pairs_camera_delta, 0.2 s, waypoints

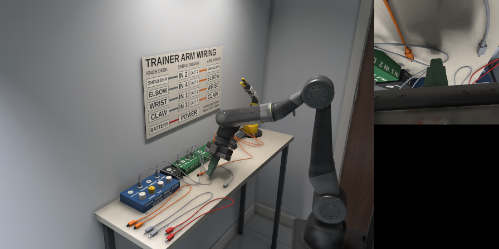R 95 201 1237, -38 92 -7, 71 25 -66, 0. Base. Camera 1463, -1 -94 -34

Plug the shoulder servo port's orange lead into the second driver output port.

position x=+14 y=-16 z=+30 rotation rx=-4.5 ry=+4.2 rz=+6.3 grip=+20 | base forward=+0 left=+0 turn_left=+0.0
